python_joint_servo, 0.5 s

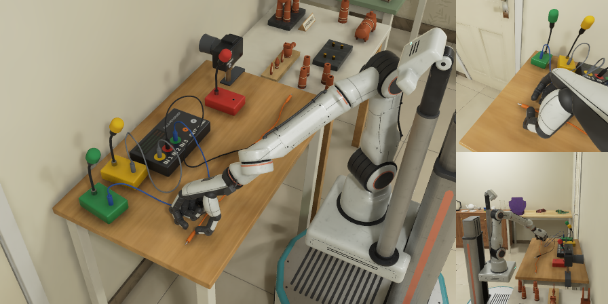R joints -53 -2 121 -45 27 82, 430 459 19, -2 43 -90, 100 4 0, 8, tips 24 45 154, 25 88 156, 9 62 105, -14 57 94, -30 55 84. Torso joints 246. Base. Camera -146 1281 1266, 35 -64 -69, -88 -48 0
arm.servo_j([-0.925, -0.039, 2.115, -0.778, 0.477, 1.432])
arm.gripper.move(0.008)
arm.move_thumb(0.024, 0.045, 0.154)
arm.move_index(0.025, 0.088, 0.156)
arm.move_middle(0.009, 0.062, 0.105)
arm.move_ring(-0.014, 0.057, 0.094)
arm.move_little(-0.030, 0.055, 0.084)
torso.move(0.246)
base.move(0.000, 0.000, 0.000)

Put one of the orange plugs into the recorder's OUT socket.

arm.servo_j([-0.937, 0.005, 2.133, -0.875, 0.431, 1.580])
arm.move_index(0.024, 0.088, 0.157)
arm.move_middle(0.009, 0.062, 0.106)
